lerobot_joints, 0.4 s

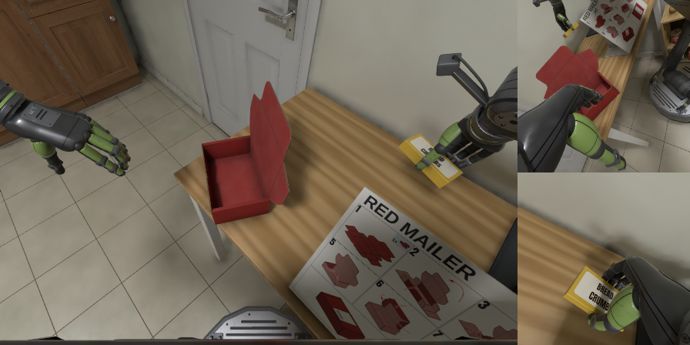R joints 98 78 -96 126 65 -90 106, 414 -349 1027, 2 23 -97, 58 -80 -17, 53, tips 16 9 124, 21 77 125, 4 77 125, -13 76 121, -28 75 109. L joints 55 76 -47 102 119 -86 -65, 380 322 1035, -1 -1 -100, 1 100 -2, 96, tips 16 13 123, 21 -106 124, 4 -106 126, -13 -107 122, -27 -101 104. Torso joints 459. Base. Head 0 54. Camera 95 0 1418, 59 0 -81, 0 -100 0
{"right_j1.pos": 98.2, "right_j2.pos": 77.7, "right_j3.pos": -95.7, "right_j4.pos": 126.5, "right_j5.pos": 64.5, "right_j6.pos": -89.6, "right_j7.pos": 106.1, "right_grip.pos": 55, "right_thumb_x.pos": 15.6, "right_thumb_y.pos": 8.8, "right_thumb_z.pos": 124.2, "right_index_x.pos": 21.1, "right_index_y.pos": 77.3, "right_index_z.pos": 125.5, "right_middle_x.pos": 4.0, "right_middle_y.pos": 76.9, "right_middle_z.pos": 125.3, "right_ring_x.pos": -12.8, "right_ring_y.pos": 75.9, "right_ring_z.pos": 121.2, "right_little_x.pos": -27.8, "right_little_y.pos": 75.1, "right_little_z.pos": 109.0, "left_j1.pos": 55.2, "left_j2.pos": 75.7, "left_j3.pos": -46.7, "left_j4.pos": 102.3, "left_j5.pos": 118.9, "left_j6.pos": -85.7, "left_j7.pos": -65.2, "left_grip.pos": 100, "left_thumb_x.pos": 15.6, "left_thumb_y.pos": 12.5, "left_thumb_z.pos": 122.9, "left_index_x.pos": 20.8, "left_index_y.pos": -105.7, "left_index_z.pos": 124.2, "left_middle_x.pos": 3.9, "left_middle_y.pos": -106.4, "left_middle_z.pos": 125.8, "left_ring_x.pos": -12.6, "left_ring_y.pos": -106.9, "left_ring_z.pos": 121.8, "left_little_x.pos": -27.3, "left_little_y.pos": -101.2, "left_little_z.pos": 103.9, "t1.pos": 458.9, "forward.pos": 0.0, "left.pos": 0.0, "turn_left.pos": 0.0, "pan.pos": 0.0, "tilt.pos": 54.1}

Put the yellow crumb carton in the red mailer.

{"right_j1.pos": 103.3, "right_j2.pos": 67.8, "right_j3.pos": -91.9, "right_j4.pos": 124.6, "right_j5.pos": 75.6, "right_j6.pos": -87.5, "right_j7.pos": 100.6, "right_grip.pos": 40, "right_thumb_x.pos": 16.3, "right_thumb_y.pos": 21.7, "right_thumb_z.pos": 123.6, "right_index_x.pos": 20.9, "right_index_y.pos": 69.1, "right_index_z.pos": 124.5, "right_middle_x.pos": 4.0, "right_middle_y.pos": 74.0, "right_middle_z.pos": 124.2, "right_ring_x.pos": -12.8, "right_ring_y.pos": 74.5, "right_ring_z.pos": 120.9, "right_little_x.pos": -27.8, "right_little_y.pos": 75.0, "right_little_z.pos": 108.9, "left_j1.pos": 55.2, "left_j2.pos": 75.8, "left_j3.pos": -46.7, "left_j4.pos": 102.4, "left_j5.pos": 118.9, "left_j6.pos": -85.7, "left_j7.pos": -65.2, "left_grip.pos": 100, "left_thumb_x.pos": 15.1, "left_thumb_y.pos": 11.9, "left_thumb_z.pos": 123.6, "left_index_x.pos": 21.1, "left_index_y.pos": -105.2, "left_index_z.pos": 124.3, "left_middle_x.pos": 3.8, "left_middle_y.pos": -106.6, "left_middle_z.pos": 125.8, "left_ring_x.pos": -12.6, "left_ring_y.pos": -106.7, "left_ring_z.pos": 121.5, "left_little_x.pos": -28.0, "left_little_y.pos": -104.5, "left_little_z.pos": 101.8, "t1.pos": 458.6, "forward.pos": 0.0, "left.pos": 0.3, "turn_left.pos": 0.0, "pan.pos": 0.0, "tilt.pos": 54.1}
